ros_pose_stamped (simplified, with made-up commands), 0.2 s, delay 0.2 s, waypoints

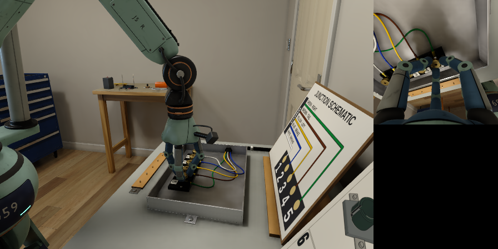R 463 164 40, 1 0 -100, -81 -58 -1, 17, tips 0 -16 147, 14 8 147, -14 8 146. Base. Camera 622 -348 343, -26 91 -31, 96 26 -3
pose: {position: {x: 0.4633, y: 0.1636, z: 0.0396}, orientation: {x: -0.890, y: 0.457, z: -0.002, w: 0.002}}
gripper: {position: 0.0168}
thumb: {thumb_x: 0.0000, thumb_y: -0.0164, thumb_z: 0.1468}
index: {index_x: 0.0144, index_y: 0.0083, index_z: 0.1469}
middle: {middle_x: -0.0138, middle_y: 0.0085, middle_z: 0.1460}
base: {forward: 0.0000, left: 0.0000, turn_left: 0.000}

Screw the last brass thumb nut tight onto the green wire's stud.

pose: {position: {x: 0.4628, y: 0.1634, z: 0.0403}, orientation: {x: -0.891, y: 0.455, z: -0.003, w: 0.002}}
gripper: {position: 0.0220}
thumb: {thumb_x: 0.0000, thumb_y: -0.0201, thumb_z: 0.1472}
index: {index_x: 0.0176, index_y: 0.0103, index_z: 0.1470}
middle: {middle_x: -0.0163, middle_y: 0.0102, middle_z: 0.1463}
base: {forward: -0.0007, left: 0.0000, turn_left: 0.000}
